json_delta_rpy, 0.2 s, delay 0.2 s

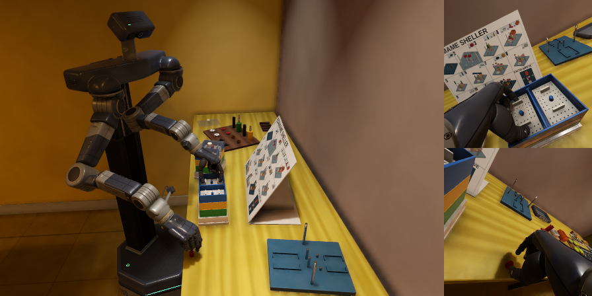R 563 -406 39, 14 2 -99, 98 12 14, 15, tips 15 25 124, 15 68 125, 6 43 74, -10 40 66, -21 39 60. L 496 -134 131, 13 -21 -97, -85 -52 0, 37, tips 15 -11 124, 15 -82 126, 6 -45 63, -11 -43 56, -22 -42 51. Base. Camera 998 -1000 795, -41 79 -46, 89 45 -2

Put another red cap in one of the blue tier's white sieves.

{"right": {"position": {"x": -1.0, "y": -0.2, "z": -7.3}}, "left": {"grip": 0.43}}
